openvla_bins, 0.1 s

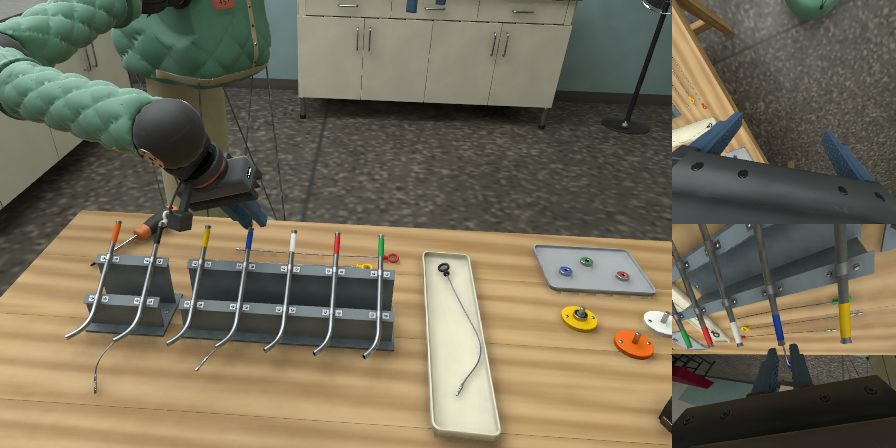R -131 -7 811, 38 52 77, -92 15 36, 17. L 188 -457 1057, -2 84 54, 62 -42 67, 110. Camera 568, 2 -84 -54

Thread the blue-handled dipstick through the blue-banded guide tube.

128 128 128 128 128 128 79 128 128 128 128 128 128 255
